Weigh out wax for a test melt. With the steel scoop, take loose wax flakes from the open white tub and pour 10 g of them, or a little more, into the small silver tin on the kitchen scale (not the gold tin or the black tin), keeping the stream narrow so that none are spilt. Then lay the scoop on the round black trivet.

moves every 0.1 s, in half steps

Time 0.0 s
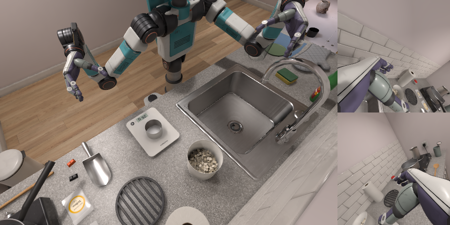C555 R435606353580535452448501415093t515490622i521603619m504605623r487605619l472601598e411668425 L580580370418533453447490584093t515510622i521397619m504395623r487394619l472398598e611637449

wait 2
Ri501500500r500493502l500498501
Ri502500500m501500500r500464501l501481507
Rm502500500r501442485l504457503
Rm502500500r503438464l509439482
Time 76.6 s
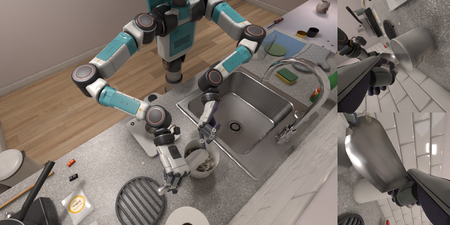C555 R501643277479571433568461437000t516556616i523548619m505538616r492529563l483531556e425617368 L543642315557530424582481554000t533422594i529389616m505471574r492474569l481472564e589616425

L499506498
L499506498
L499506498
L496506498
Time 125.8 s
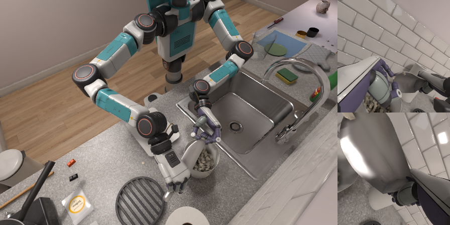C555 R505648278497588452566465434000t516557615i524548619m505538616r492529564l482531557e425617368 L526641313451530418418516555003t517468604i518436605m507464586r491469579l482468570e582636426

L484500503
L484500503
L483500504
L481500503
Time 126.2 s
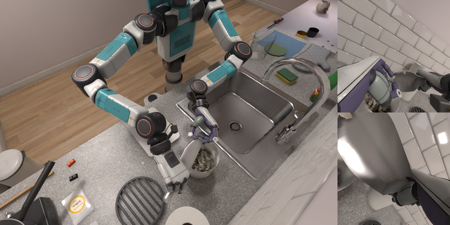C555 R505648278498588452566465434000t515557615i523548619m505538616r492530564l482531557e425617368 L524641313451530418418516555003t517468604i518436605m507464586r491469579l482468570e581637426

L484498506
L489494509502500499500
L500484513503500497500e513484500
L510476515503500497500e523478502
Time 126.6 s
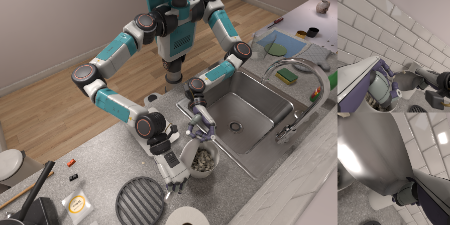C555 R505648278498588452567465434000t515557615i523548619m505538617r492530564l482531557e425617368 L522640315452531418418516555004t517468604i518435605m507464586r491469579l482468570e581636426

L515472511505500496500
L513472503505500496500i500503499
Rt509524481 L514472491505500496500i500501500
L510474484506498498500
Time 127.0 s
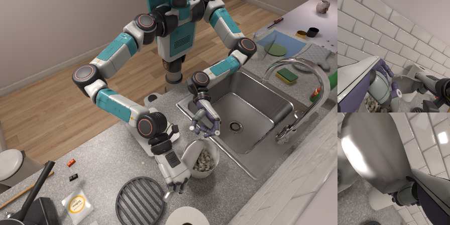C555 R506648278497588452566465433000t515557615i523548619m505538616r492529563l482531557e425617368 L525635316452535419418516555002t517468604i518437605m507464586r491469579l482468570e584631425

R500496503 L500480482506498498500i500499500
R498496501 L496490480506500495500
L494500484
R503498500 L495504494
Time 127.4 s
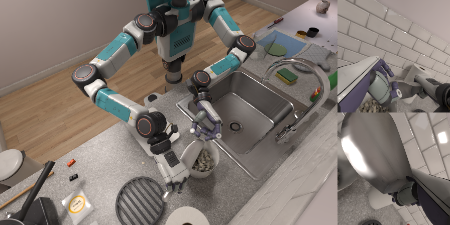C555 R505648278497588452566466433000t515557615i523548619m505538616r492529563l482531557e425617368 L524632311454540421419516556003t517468604i518436605m507464586r491469579l482468570e581627423

L493504504500498500500e495496497
Rt508524482 L490502506
R498498501 L490502506
R498500501 L487502506
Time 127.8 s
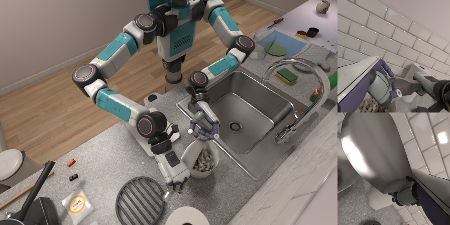C555 R505648278497588452566465433000t515557615i523548619m505538616r492529563l482531557e425617368 L523633312454540420418516555003t517468604i518436605m507464586r491469579l482468570e580627422

R498498501 L488502505
L490504506
L488506505i500501500
L488506505
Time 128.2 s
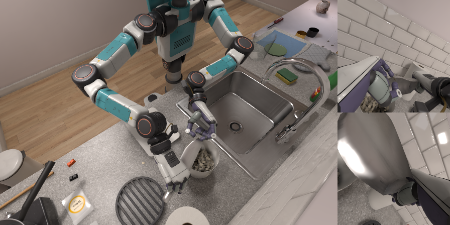C555 R505648278497587451566465434000t515557615i523548619m505538616r492529564l482531557e425617368 L521634313454540420418516555003t517468604i518435605m507464586r491469579l482468570e579628422

L487506503i500502499
L485506504i500503499
L486504509
L489502512498502501500
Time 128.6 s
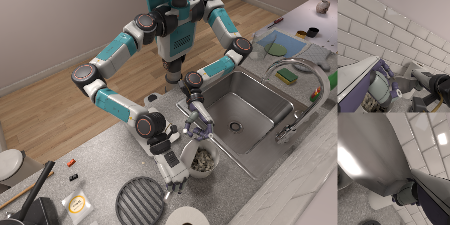C555 R505649278498587451567465434000t515556616i523548619m505538617r492530564l482531557e425617368 L519635314455540420418516555004t517468604i518434605m507464586r491469579l482468570e578629422

L501500520i500504499
R503496500503504500500 L509498526497502503500i501505498e526504512
Rm499493495 L513496525
Rt508524481i494484491 L514494520497500503500i500501500
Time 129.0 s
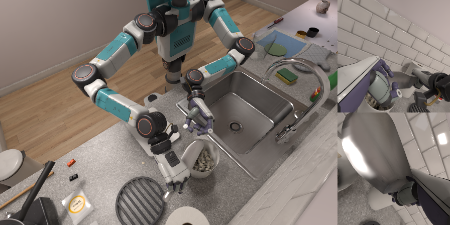C555 R505648278498587451567465434000t515557615i523548619m505538616r492529563l482531557e425617368 L519635318453538420418516555002t517468604i518438604m507464586r491469579l482468570e582630424

L509496511i500498500
L503498503
Ri494485492 Li500499500
hold
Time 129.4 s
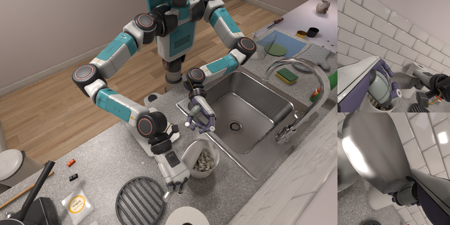C555 R505648278497588452566466433000t516557615i524547619m505538616r492529563l482531557e425617368 L521635320453536420418516555002t517468604i519437604m507464586r491469579l482468570e584631425

hold
Rt507523482
R494498500501500502500 L501496504
R486498499501500504500i494485492 L505494512
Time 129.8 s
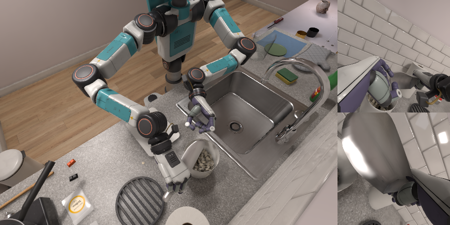C555 R505648278496588452566466433000t516557615i524548619m505538616r492529563l482531557e425617368 L521634320453536420418516555002t517468604i518437604m507464586r491469579l482468570e584631425

R469496494503500510500 L511490522500502500500
R450492487505500519500 L515486534500504500500e534494516
R435492481506502526500 L523482546500504500500e545494522
R422492479509502532500 L529480557500504500500e554494530
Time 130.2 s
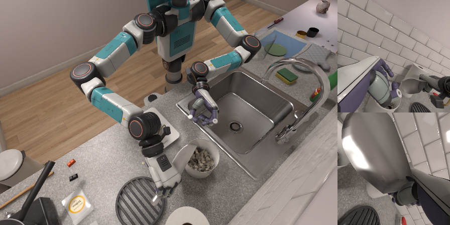C555 R494647275484588455570477432000t515557615i524548619m505538616r492529563l482531557e424615368 L525632327451536421419516557002t517468604i518437604m507464586r491469579l482468570e591630429

R420494476510500534500t507523482 L533482564500506500500e561494538
R423498476509500532500 L537484566500506500500e563496544
R428510477509502532500 L542486569500506500500e562498550
R434522474509502532500t506523482 L545488572500508500500e564496558
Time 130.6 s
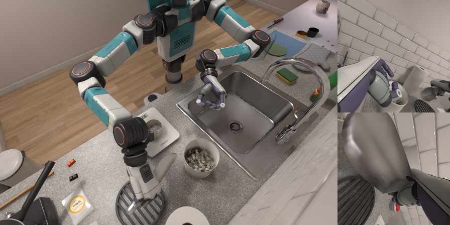C555 R476648270462584461572500431000t515557615i524548619m505538616r492529563l482531557e425614367 L533628342448537423422516560002t517468604i518437604m507464586r491469579l482468570e605629438

R443532475509500532500 L543488571500508500500e561494561
R450540477509500529500 L540490566500508500500e556494560
R455546478506502526500i494486493 L534492560500508500500e549492558
R459546477505502525500 L530492551500506500500
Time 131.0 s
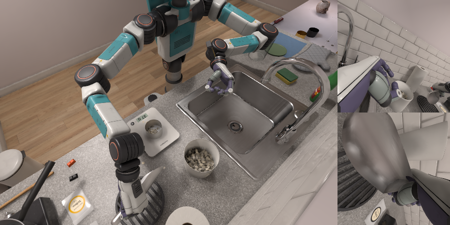C555 R464657264444576466569521431000t515557615i524548619m505538616r492529563l482531557e430616365 L542626357444537426425516565002t517468604i518437604m507464586r491469579l482468570e617628452

R464544478506500523500t506522483i494486493 L524494538500504500500
R466544481505500522500 L515498524
R474542485504500517500i494488494 L509498514
R484534490502500512500 L502498506
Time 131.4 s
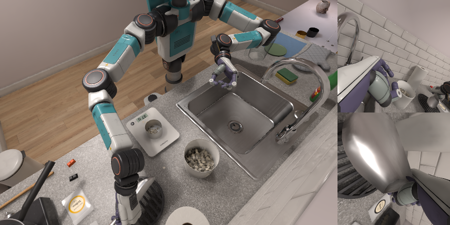C555 R456667260432567470564535432000t516557615i524547619m505538616r492529563l482531556e436619362 L545626363443537427426516566002t517468604i518437604m507464586r491469579l482468570e621628458

R492524496502500506500
R497522500t505522483
R498520501500500500500
R500516500
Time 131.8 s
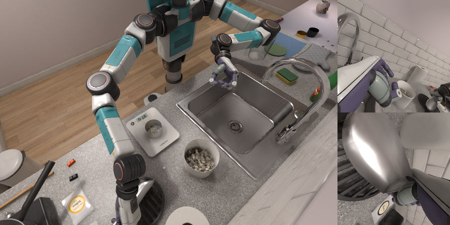C555 R455672259430565470563537432000t516557615i524548619m505538616r492529563l482531556e438621361 L545626363443537427426516566002t517468604i518437604m507464586r491469579l482468570e621628458

R500510500
R500506503
R500504503
hold
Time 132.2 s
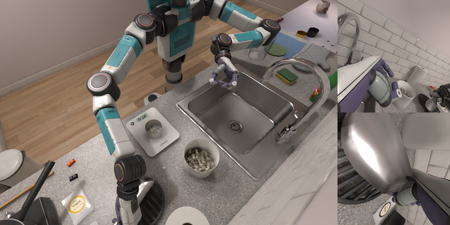C555 R455674259430565470563537432000t516557615i524547619m505538616r492529563l482531557e438621361 L545626363443537427426516566002t517468604i518437604m507464586r491469579l482468570e621628458

hold
R500500500
Rt504522484
Rt502512492i497494497m500497498
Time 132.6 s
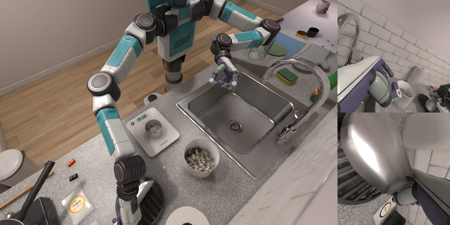C555 R455674259430566471564537432000t515557615i524547619m505538616r492529563l482531557e439622361 L545626363443537427426516566002t517468604i518437604m507464586r491469579l482468570e621628458

Rt501500500i500501500m500499500
Rt500499500m500501500
hold
Rt500499500i499500501m500501500
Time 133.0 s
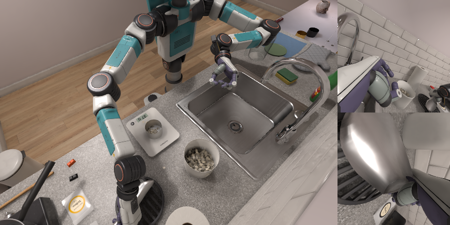C555 R455674259430566471564537432000t516556616i525549619m505538616r492529563l482531557e439622361 L545626363442537427426516566002t517468604i518437604m507464586r491469579l482468570e621628458

Rt500498500m500502500
Rt499493501i500504501m501506501r500500501l500500501
Rt500481505i501510503m501515504r499501508l500500506
Rt500470507i501514503m501519505l500500509
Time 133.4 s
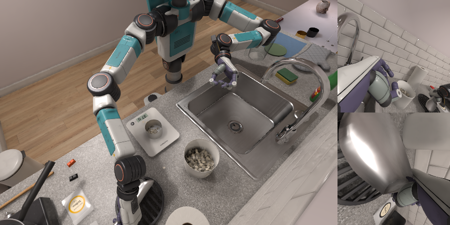C555 R455674259430565471563537432000t515555614i524550620m505539614r492529565l482531558e439622361 L545626363442537427426516566002t517468604i518437604m507464586r491469579l482468570e621628458

R498500501498500501500t500459508i502516504m501527507r499501508l500501510
Rt500449507i503520504m500531508r499501511l500501505
R500498500t500451507i503523504m499533509r499502510
Rt499477501i503521502m500529504r500502505l500501502
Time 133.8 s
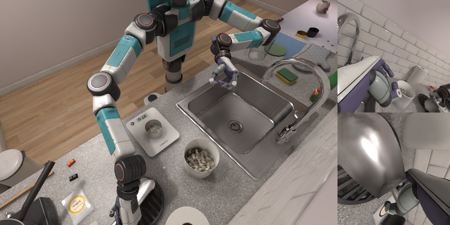C555 R454674259430565470563537432037t516512622i525561623m505569621r491531578l482532566e438622361 L545625363442537427426516566002t517468604i518437604m507464586r491469579l482468570e621628458

Rt500498500i500523501r500501500l500501504
Rt500505500i499521499m501506500
Rt500505500i499520497m501499500
Ri499513497
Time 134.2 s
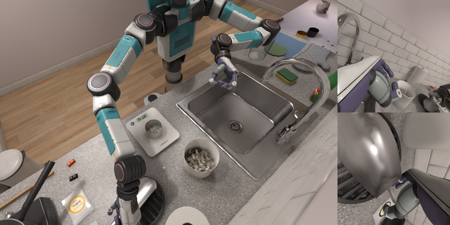C555 R454674259430565470563537432056t515512622i523584623m506583622r491532579l482533570e438622361 L545626363443537427426516566002t517468604i518437604m507464586r491469579l482468570e621628458

R501500502i499507496m500498500
R500498500t500501500i500502498
Rt500501500i500498499
R500496497i500496501m501499501
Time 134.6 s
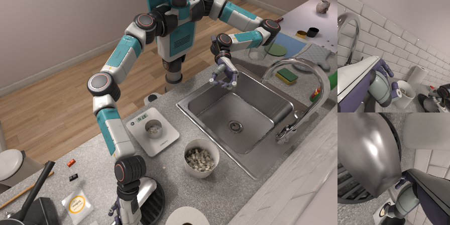C555 R454674259430565470563537432056t515514622i522590620m506581622r491532579l482533570e439622361 L545626363443537427426516566002t517468604i518437604m507464586r491469579l482468570e621628458

R502494496i501492502
R502494496i501492502
R502494496i501494502
R502494496
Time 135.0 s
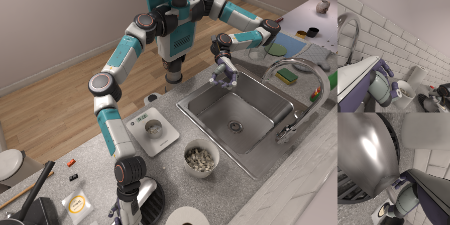C555 R455673258430565470563537432050t515515622i523581622m507580623r491532579l482533570e440622361 L545625363443537427426516566002t517468604i518437604m507464586r491469579l482468570e621628458

R502494496
R503492495
R503492495
R502494496
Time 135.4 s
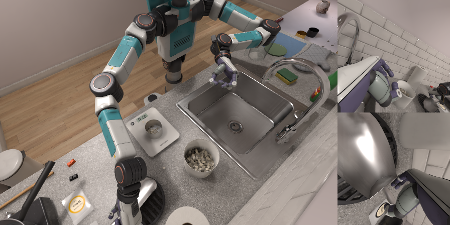C555 R456672257430565470563537432050t515515622i523580623m507580623r491532579l482533570e442621360 L545626363443537427426516566002t517468604i518437604m507464586r491469579l482468570e621628458

hold
hold
hold
hold
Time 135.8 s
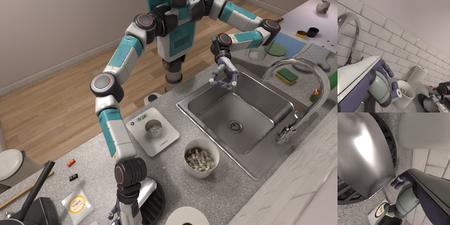C555 R456672256430565470563537432050t515515622i523580623m507580623r491532579l482533570e442621360 L545626363442537427426516566002t517468604i518437604m507464586r491469579l482468570e621628458

R498492501
R498482501
R501468502
R504458502e496478498
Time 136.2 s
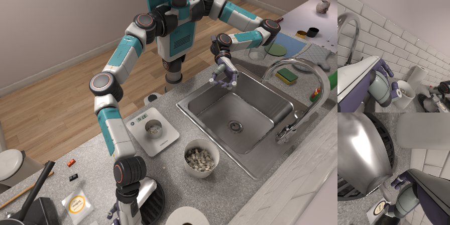C555 R456669257430565470563537432050t515515622i523580623m507580623r491532579l482533570e441620360 L545626363442537427426516566002t517468604i518437604m507464586r491469579l482468570e621628458

R507454505502498496500
R510456512505496493500
R517464527507494489500
R527470542511492483500
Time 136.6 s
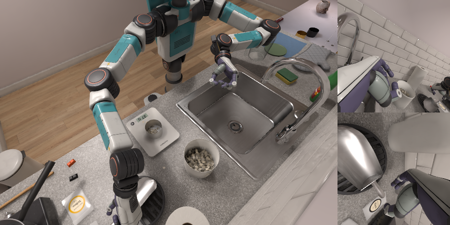C555 R459659260434569470567536435050t515515622i523580623m507580623r491532579l482533570e438616361 L545626363442537427426516566002t517468604i518437604m507464586r491469579l482468570e621628458

R532478554516488479500
R539484562518486475500
R541488565519486473500
R542490566521486472500
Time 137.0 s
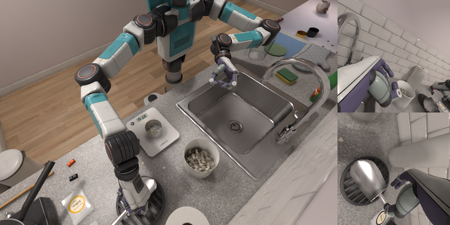C555 R467656273451583474579530447050t515515622i523580623m507580623r491532579l482533570e429614365 L545625363442537427426516566002t517468604i518437604m507464586r491469579l482468570e621628458

R542496566521484472500
R542502566521484472500
R544506565521486472500
R544510565521486472500
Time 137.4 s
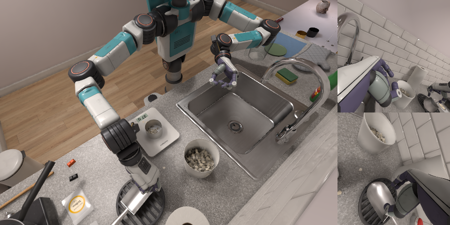C555 R478656288472594483590520461050t515515622i523580623m507580623r491532579l482533570e423613369 L545626363442537427426516566002t517468604i518437604m507464586r491469579l482468570e621628458

R543510561519486473500
R539512556518488475500
R535512551516488476500
R531510547516488479500
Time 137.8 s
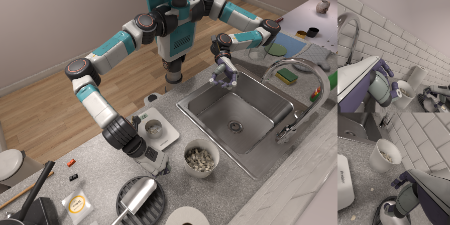C555 R487659301491599494596506472050t515515622i523580623m507580623r491532579l482533570e419614372 L545626363442537427426516566002t517468604i518437604m507464586r491469579l482468570e621628458

R524508535513492484500
R515506521508496491500
R506502510503498495500
R501500504
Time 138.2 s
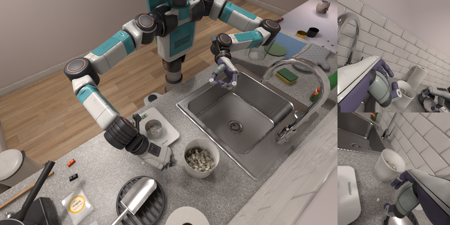C555 R491660306500600500597500476050t515515622i523580623m507580623r491532579l482533570e418614373 L545626363442537427426516566002t517468604i518437604m507464586r491469579l482468570e621628458

hold
hold
hold
hold
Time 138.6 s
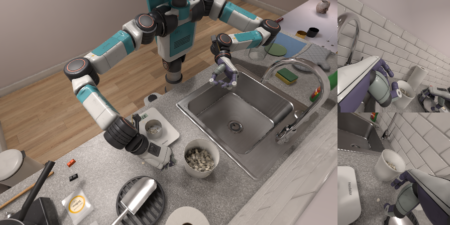C555 R491660306500600500597500476050t515515622i523580623m507580623r491532579l482533570e418614373 L545626363443537427426516566002t517468604i518437604m507464586r491469579l482468570e621628458

Rt500497501i499504500m499496499
Rt500490501i497511499m498485495
Rt500482501i495518497m498469482
Rt500479500i494519496m500463468
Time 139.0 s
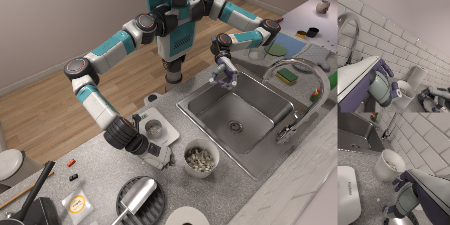C555 R491660306500600500597500476056t515506623i521590622m504564618r491532579l482533570e418614373 L545626363442537427426516566002t517468604i518437604m507464586r491469579l482468570e621628458

Rt500484499i495513497m502473471
hold
Rm500495492
hold
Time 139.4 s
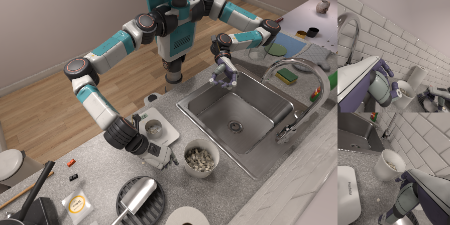C555 R491660306500600500597500476065t515490622i516603619m506537589r491532579l482533570e418614373 L545626363442537427426516566002t517468604i518437604m507464586r491469579l482468570e621628458

Rt500502500i499499501m500499498
R500502500t500505500i499496501
R500506500t500509500i499493502
R500510503t500510500i500490503
